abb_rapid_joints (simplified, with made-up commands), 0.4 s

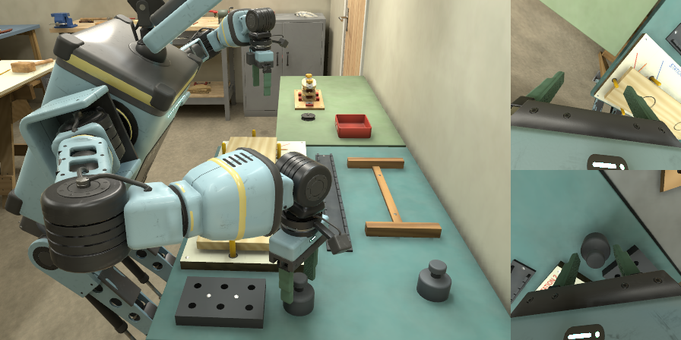R joints 135 71 -108 109 -87 85 -109, 467 -395 890, 0 0 -100, -56 -83 0, 62. L joints 134 82 -78 126 108 -110 68, 356 385 1022, -1 0 -100, 35 -94 0, 110. Torso joints 364. Base. Camera 447 -973 1406, -8 89 -45, 100 7 -2
T_ROB_R: MoveAbsJ [135.3,70.9,-107.8,109.3,-86.6,85.2,-108.6], v10, fine, tool0;
T_ROB_R: g_MoveTo 61.9;
T_ROB_L: MoveAbsJ [134.3,82.2,-78.0,126.4,108.2,-109.5,68.4], v10, fine, tool0;
T_ROB_L: g_MoveTo 110.0;
Set_torso [364.2];
Set_base [0.0,0.0,0.0];

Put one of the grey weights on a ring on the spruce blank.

T_ROB_R: MoveAbsJ [135.2,70.7,-107.7,108.8,-86.1,85.5,-108.9], v10, fine, tool0;
T_ROB_R: g_MoveTo 18.0;
Set_base [-0.1,0.1,0.0];
